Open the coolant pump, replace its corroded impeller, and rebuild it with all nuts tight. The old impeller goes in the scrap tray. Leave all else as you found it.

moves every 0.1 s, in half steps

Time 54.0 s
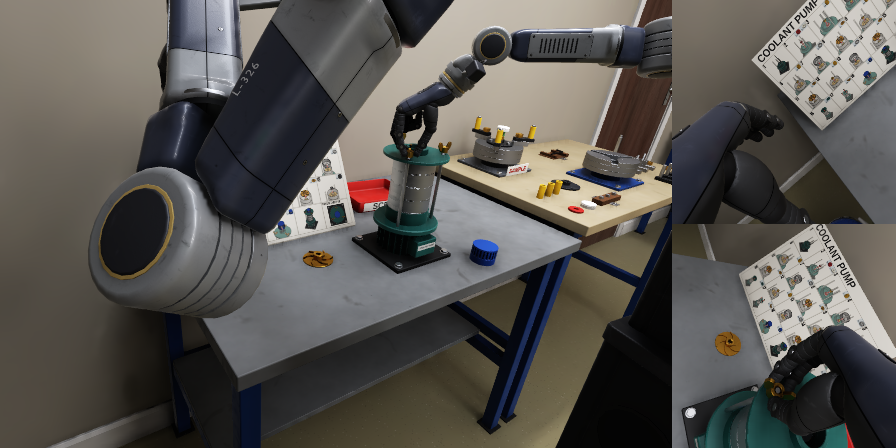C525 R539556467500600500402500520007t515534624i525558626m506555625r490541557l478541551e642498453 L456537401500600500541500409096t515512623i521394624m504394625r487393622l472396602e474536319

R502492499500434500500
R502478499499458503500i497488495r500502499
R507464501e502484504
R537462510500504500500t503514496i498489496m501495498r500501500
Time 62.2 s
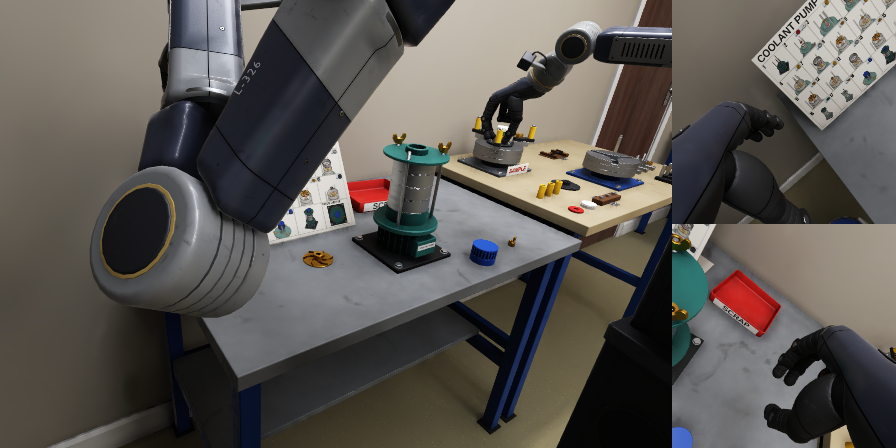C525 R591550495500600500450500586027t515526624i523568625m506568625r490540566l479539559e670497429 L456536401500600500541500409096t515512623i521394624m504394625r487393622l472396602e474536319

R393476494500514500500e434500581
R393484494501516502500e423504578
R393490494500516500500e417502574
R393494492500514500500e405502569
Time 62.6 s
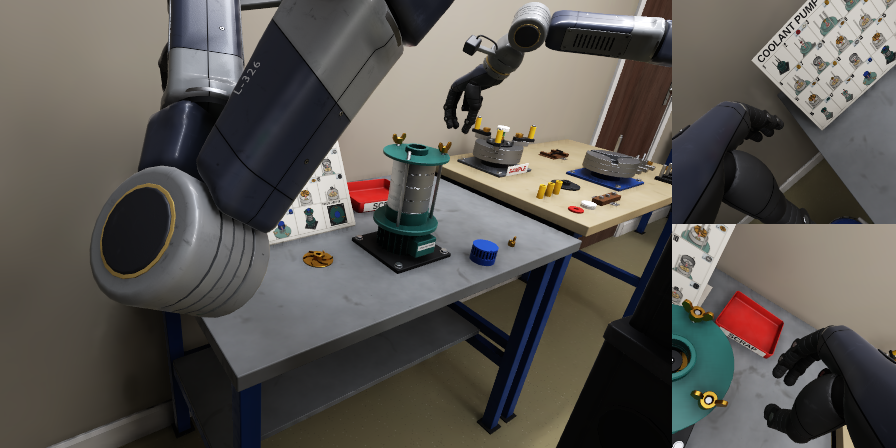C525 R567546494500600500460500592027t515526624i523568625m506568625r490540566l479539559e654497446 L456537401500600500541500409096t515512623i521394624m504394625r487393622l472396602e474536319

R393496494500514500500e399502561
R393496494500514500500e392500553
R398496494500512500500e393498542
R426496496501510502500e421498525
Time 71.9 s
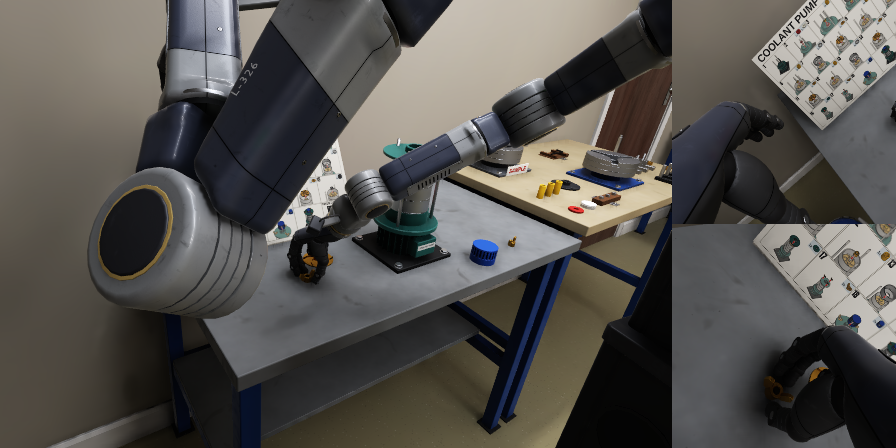C525 R493617440500600500424501566021t515531623i523569625m506565624r490540564l479540558e581528437 L456537401500600500541500409096t515512623i521394624m504394625r487393622l472396602e474536319

Rt500494501i500499500m500503501r500500502l500500501
R504490498t499488503i501501501r500500502
R502452499500502500500t499488502i501502501r500500502
R502410499500506500500t500496501r500500501e516472535
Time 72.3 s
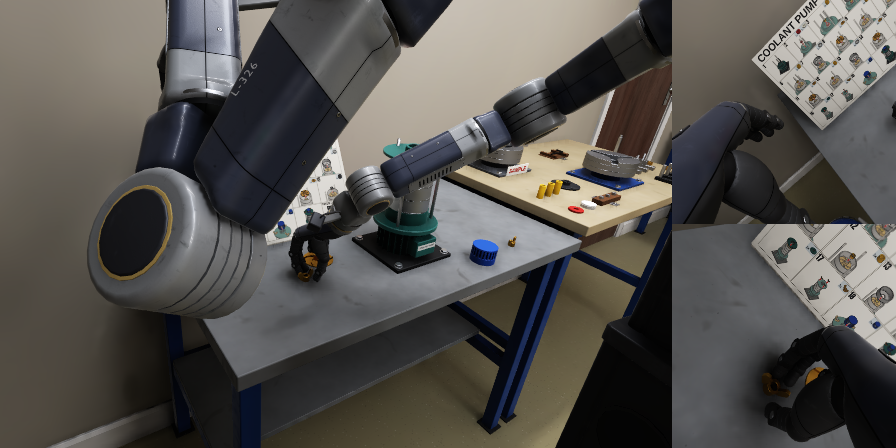C525 R493613440500600500425501566026t515526624i524568625m506567625r490540565l478540559e582527438 L456537401500600500541500409096t515512623i521394624m504394625r487393622l472396602e474536319

R502390499500510500500l500499501e513464538
R502390499500512500500e505466531
R502390499500514500500e500466527
R504390500499514498500e497464524
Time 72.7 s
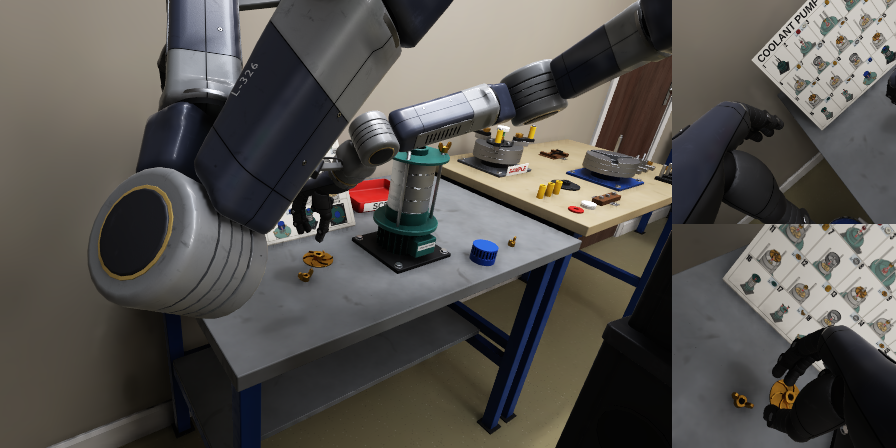C525 R493592440500600500430500571028t515525625i524568625m506567625r490540566l478539560e585520446 L456537401500600500541500409096t515512623i521394624m504394625r487393622l472396602e474536319

R512390505499514498500e499462525
R518390509500514500500e504462525
R529394517500514500500e513464525
R541402524500514500500e523464527
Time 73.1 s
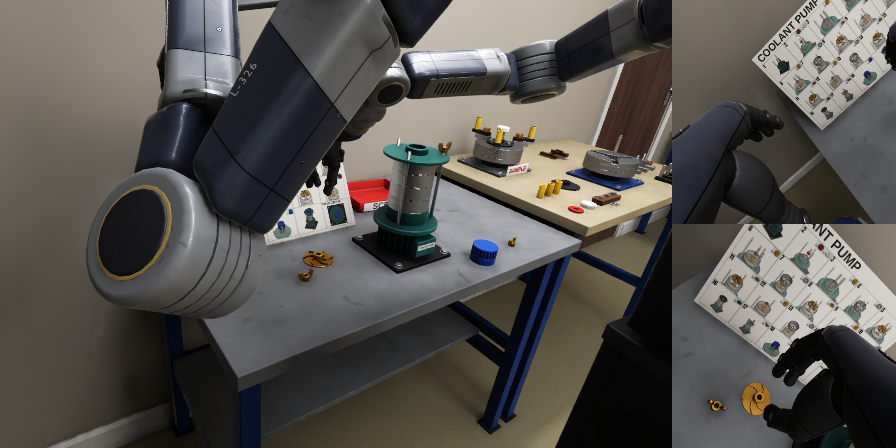C525 R496566442500600500439500579028t515525625i524568625m506567625r490540566l478539560e586512451 L456537401500600500541500409096t515512623i521394624m504394625r487393622l472396602e474536319

R557414532500514500500e537468528
R570426540499514498500e551476525
R581444548499514498500e567484522
R587462552500514500500e579488518
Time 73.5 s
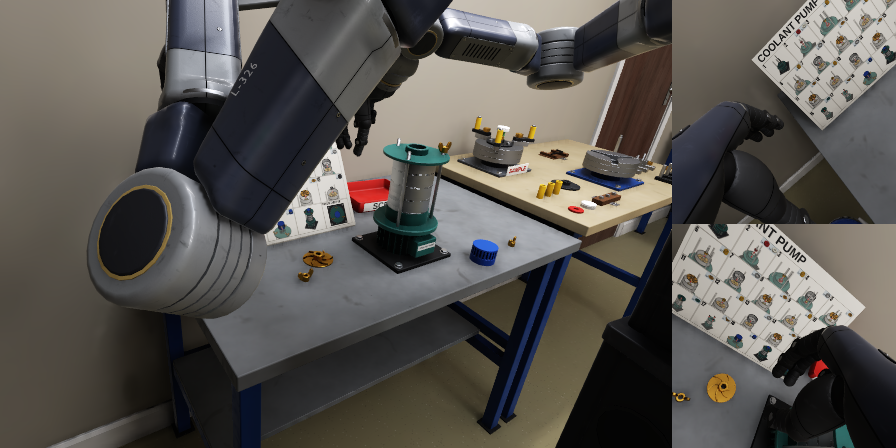C525 R508551449500600500447500585028t515525625i524568625m506567625r490540566l478539560e598507457 L456537401500600500541500409096t515512623i521394624m504394625r487393622l472396602e474536319

R593478553500514500500e588496509
R595488557499514498500e593500502
R595494557499514498500e594500494
R595498554502514499500e593500488
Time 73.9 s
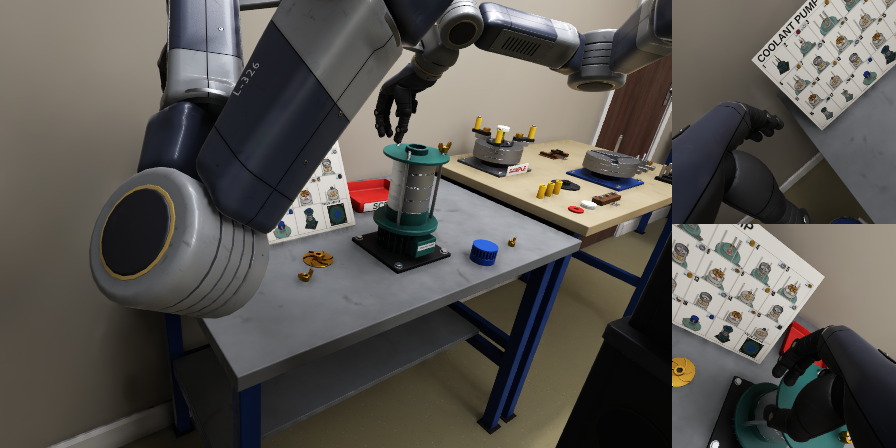C525 R531546463500600499457501590028t515525625i524568625m506567625r490540566l478539560e618506458 L456537401500600500541500409096t515512623i521394624m504394625r487393622l472396602e474536319

R595498554502514499500e592500482
R594496555500514500500e588498475
R594496555500514500500e583498469
R588498554500514500500e576496468
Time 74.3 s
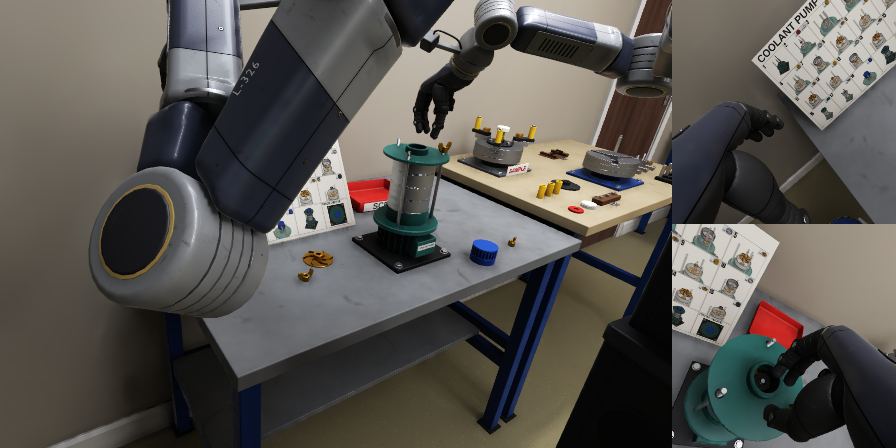C525 R549546474500600500466500594028t515525625i524568625m506567625r490540566l478539560e639506452 L456536401500600500541500409096t515512623i521394624m504394625r487393622l472396602e474536319

R565498539500510500500
R539496523
R518498509502502499500
hold
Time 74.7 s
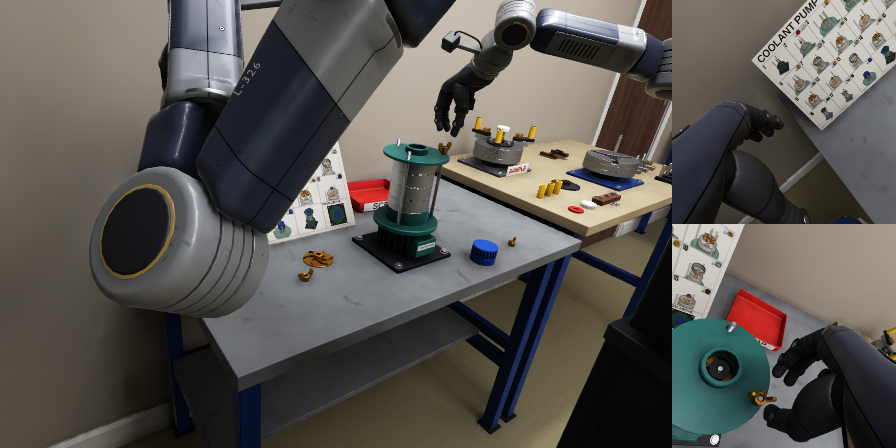C525 R561546482500600500472500596028t515525625i524568625m506567625r490540566l478539560e647506448 L456536401500600500541500409096t515512623i521394624m504394625r487393622l472396602e474536319

hold
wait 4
R501498497
hold
hold
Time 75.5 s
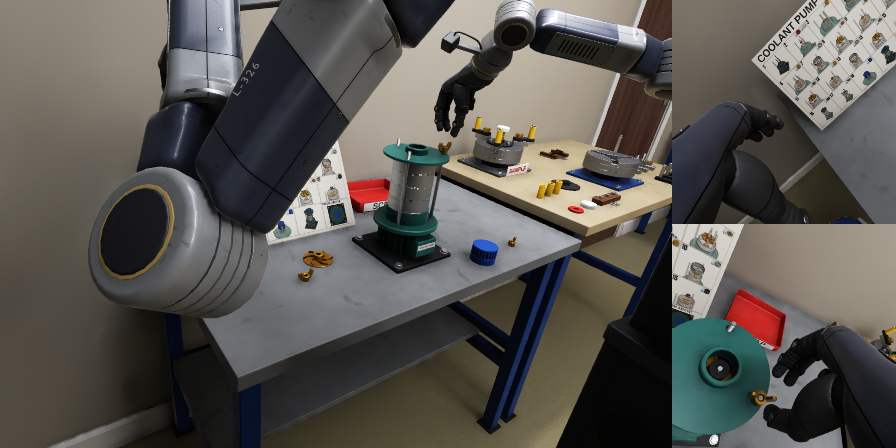C525 R561546482500600500472500596028t515525625i524568625m506567625r490540566l478539560e647506448 L456537401500600500541500409096t515512623i521394624m504394625r487393622l472396602e474536319

R499508498500476500500
R499518498498452501500
R504526498498450501500e536492477
R504530498500462500500
